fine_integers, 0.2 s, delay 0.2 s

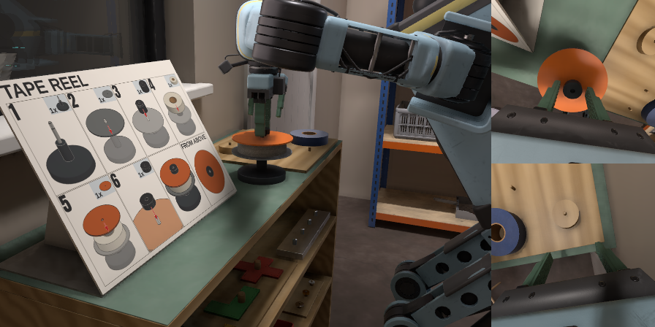R 595 -207 68, -1 35 -94, 100 0 -1, 81. L 449 208 115, 0 0 -100, 15 -99 0, 48. Base. Camera 100 1162 339, 36 -89 -29, -93 -38 1
59538,-20672,6793,-20197,-20275,-3595,8146,44906,20779,11463,-31309,-2389,-7,4834,0,0,0

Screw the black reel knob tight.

59544,-20663,6792,-20197,-20275,-3596,8146,44935,20786,11512,-27151,-15743,-1,4834,-2,17,0
